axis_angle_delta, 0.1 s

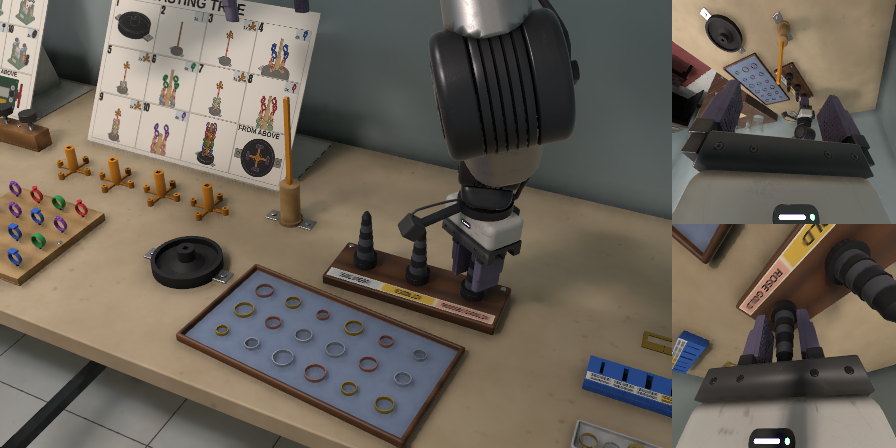R 114 -349 59, 0 0 -100, 65 76 0, 31. L 279 14 319, -20 -18 -96, 67 -74 0, 94. Base. Camera -669 -430 670, 77 27 -57, 34 -94 0

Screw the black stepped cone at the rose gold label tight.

right position: 0.0 0.0 0.0; rotation: 0.00 0.00 1.00 25.7
left position: 0.0 -0.1 0.0
base: 0.0 0.0 0.0
